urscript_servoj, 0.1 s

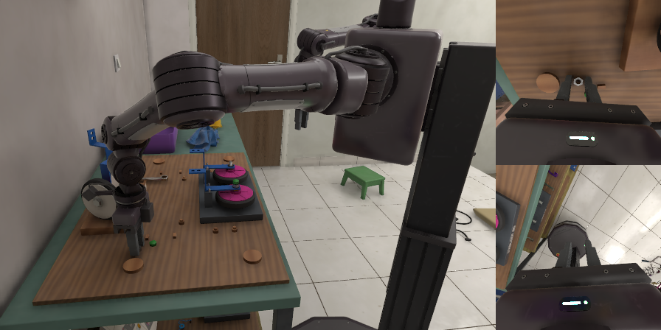R joints 130 68 -125 137 -82 12 -8, 335 -260 184, 0 0 -100, -29 -96 0, 26. L joints 97 58 -123 85 -63 6 -36, 491 392 26, 0 0 -100, 46 -89 0, 26. Torso joints 767. Base. Camera -51 848 531, 43 -81 -40, -88 -48 2
servoj([2.2771, 1.1925, -2.1730, 2.3938, -1.4384, 0.2107, -0.1428]) # right
rq_move(195) # right
servoj([1.6854, 1.0205, -2.1402, 1.4851, -1.1016, 0.0964, -0.6239]) # left
rq_move(196) # left
set_torso([0.767])
set_base([0.000, 0.000, 0.0000])

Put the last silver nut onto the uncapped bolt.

servoj([1.6858, 1.0212, -2.1404, 1.4868, -1.1027, 0.0964, -0.6228]) # left
rq_move(255) # left
set_base([0.000, 0.000, 0.0002])
